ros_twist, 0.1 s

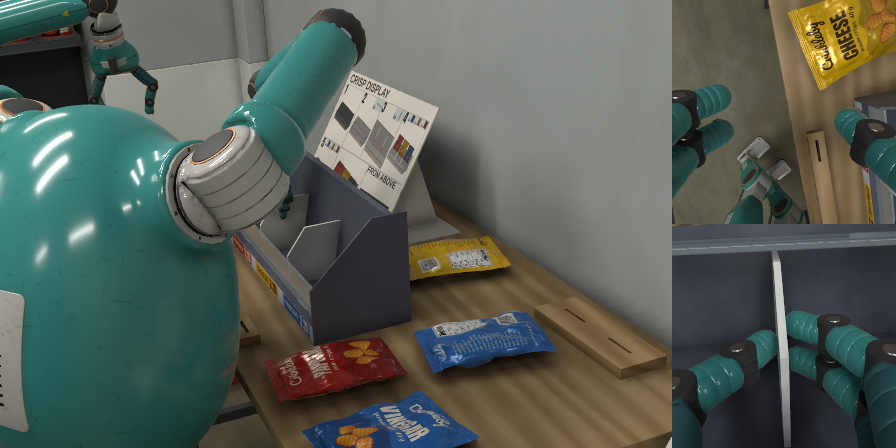R 457 105 80, 5 6 -100, 48 88 8, 3, tips 0 -12 145, 12 8 146, -12 8 146. L 378 410 255, 24 14 -96, 73 -68 8, 60, tips 0 39 145, 12 -38 147, -12 -38 147. Base. Camera -705 -1018 672, 71 60 -36, 63 -78 -7

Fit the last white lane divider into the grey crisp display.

right_twist: {linear: {x: 0.001, y: 0.000, z: 0.045}, angular: {x: 0.00, y: 0.00, z: 0.00}}
right_gripper: {position: 0.014}
right_thumb: {thumb_x: 0.000, thumb_y: -0.058, thumb_z: 0.000}
right_index: {index_x: 0.000, index_y: 0.057, index_z: 0.000}
right_middle: {middle_x: 0.000, middle_y: 0.063, middle_z: 0.000}
left_twist: {linear: {x: 0.000, y: 0.000, z: 0.000}, angular: {x: 0.00, y: 0.00, z: 0.00}}
left_gripper: {position: 0.060}
left_thumb: {thumb_x: 0.000, thumb_y: 0.000, thumb_z: 0.000}
left_index: {index_x: 0.000, index_y: 0.000, index_z: 0.000}
left_middle: {middle_x: 0.000, middle_y: 0.000, middle_z: 0.000}
cmd_vel: {linear: {x: 0.000, y: 0.000}, angular: {z: 0.00}}
